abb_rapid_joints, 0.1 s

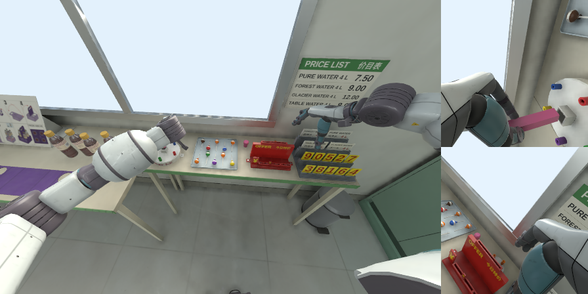R joints 61 95 -51 127 -117 44 -143, 569 -438 265, 10 1 -99, 98 15 10, 119, tips 21 -14 152, 30 130 154, 6 130 155. L joints 69 36 -63 106 -2 -92 19, 779 222 165, 24 74 -63, -96 29 -3, 5, tips 23 -39 153, 24 -74 155, 9 -55 78. Torso joints 509. Base. Camera 174 -12 679, 67 -10 -74, -15 -99 0
T_ROB_R: MoveAbsJ [61.3,95.1,-51.0,127.2,-116.9,43.7,-142.5], vmax, fine, tool0;
T_ROB_R: g_MoveTo 119.0;
T_ROB_R: Set_thumb [21.3,-13.6,151.9];
T_ROB_R: Set_index [29.9,129.6,153.6];
T_ROB_R: Set_middle [5.8,130.3,154.5];
T_ROB_L: MoveAbsJ [68.7,36.0,-62.9,105.5,-1.6,-92.3,19.0], vmax, fine, tool0;
T_ROB_L: g_MoveTo 5.3;
T_ROB_L: Set_thumb [22.8,-39.3,153.2];
T_ROB_L: Set_index [24.3,-74.5,155.2];
T_ROB_L: Set_middle [8.8,-55.4,78.4];
Set_torso [509.2];
Set_base [0.0,0.0,0.0];

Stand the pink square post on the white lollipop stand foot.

T_ROB_R: Set_thumb [21.2,-13.5,151.9];
T_ROB_R: Set_index [30.0,129.5,153.6];
T_ROB_R: Set_middle [5.7,130.2,154.5];
T_ROB_L: MoveAbsJ [69.6,35.9,-63.7,104.7,0.1,-92.5,18.7], vmax, fine, tool0;
T_ROB_L: g_MoveTo 0.0;
T_ROB_L: Set_thumb [24.9,-51.3,150.1];
T_ROB_L: Set_index [25.7,-63.0,151.6];
T_ROB_L: Set_middle [8.8,-55.4,78.3];
